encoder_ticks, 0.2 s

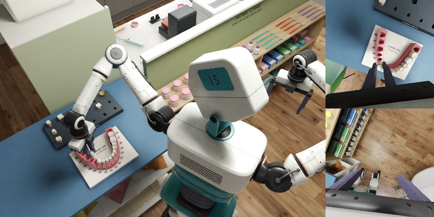R joints 131 35 -103 98 -56 97 -119, 412 -155 293, 0 0 -100, 0 -100 0, 128. L joints 157 51 37 120 61 68 -83, -173 489 149, 0 0 -100, 98 18 0, 21. Torso joints 390. Base. Camera -471 -140 1235, 50 35 -79, 54 -84 -4
3538,2451,874,3161,1411,3152,689,128,3832,2625,2464,3409,2737,2818,1107,21,390,0,0,2048

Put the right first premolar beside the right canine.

3539,2449,874,3158,1413,3154,689,128,3823,2643,2474,3412,2757,2819,1096,0,388,0,0,2048
